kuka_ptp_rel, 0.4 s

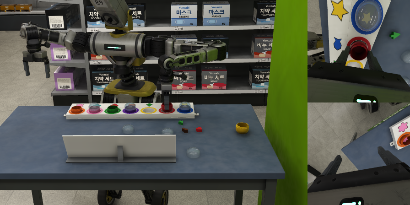R joints 143 77 -126 122 -72 98 -135, 331 -329 173, 0 0 -100, 4 100 0, 110. L joints 93 92 -96 139 88 -88 -26, 268 323 55, -1 0 -100, 96 28 -1, 53. Torso joints 371. Base. Camera 1926 822 779, -88 -30 -38, -31 95 -2

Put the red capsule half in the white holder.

L: PTP_REL {A1 -1.81, A2 -0.31, A3 -1.39, A4 -0.26, A5 -2.32, A6 2.10, A7 0.17}
L: GRIP(67.5)
